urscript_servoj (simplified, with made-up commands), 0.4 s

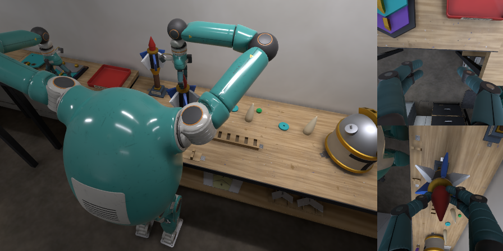R joints 115 57 -74 121 -67 91 -104, 337 -88 320, 0 -5 -100, 97 24 -1, 26, tips 0 -22 145, 12 19 147, -12 22 146. L joints 87 115 -94 100 -74 71 -89, 333 574 198, 1 0 -100, 0 -100 0, 68, tips 0 43 146, 12 -42 147, -12 -42 147. Torso joints 472. Base. Camera -388 -339 948, 61 19 -77, 29 -96 0
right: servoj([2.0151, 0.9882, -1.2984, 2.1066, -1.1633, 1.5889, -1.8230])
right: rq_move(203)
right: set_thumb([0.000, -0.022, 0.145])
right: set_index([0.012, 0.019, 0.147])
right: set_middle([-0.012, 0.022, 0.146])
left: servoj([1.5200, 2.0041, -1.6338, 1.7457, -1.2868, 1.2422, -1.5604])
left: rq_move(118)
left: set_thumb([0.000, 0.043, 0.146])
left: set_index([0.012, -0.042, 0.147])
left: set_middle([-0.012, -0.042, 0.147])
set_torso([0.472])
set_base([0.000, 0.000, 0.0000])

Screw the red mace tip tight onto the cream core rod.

right: servoj([2.0930, 1.0023, -1.4084, 2.0813, -1.0993, 1.5201, -1.0029])
right: rq_move(234)
right: set_thumb([0.000, -0.014, 0.142])
right: set_index([0.012, 0.013, 0.145])
right: set_middle([-0.012, 0.015, 0.145])
left: servoj([1.5191, 2.0031, -1.6347, 1.7458, -1.2874, 1.2418, -1.5594])
set_base([0.000, 0.000, -0.0001])
